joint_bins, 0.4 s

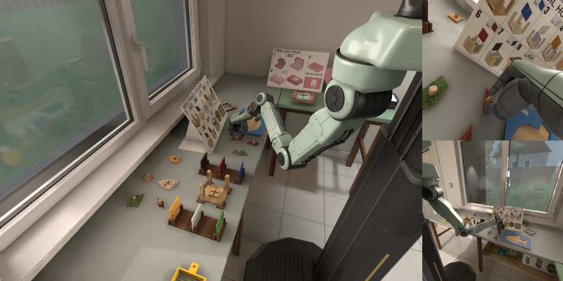R joints 63 23 91 31 -91 -51, 442 -454 31, 0 0 -100, 100 -9 0, 11, tips 20 35 148, 21 77 150, 8 53 90, -14 48 80. Torso joints 553. Base. Camera 280 617 779, 23 -78 -59, -96 -27 -2

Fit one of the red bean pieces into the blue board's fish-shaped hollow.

128 128 128 128 128 128 9 128 132 128 129 123 128 128 128 128 128 128 128 128 128 128 128
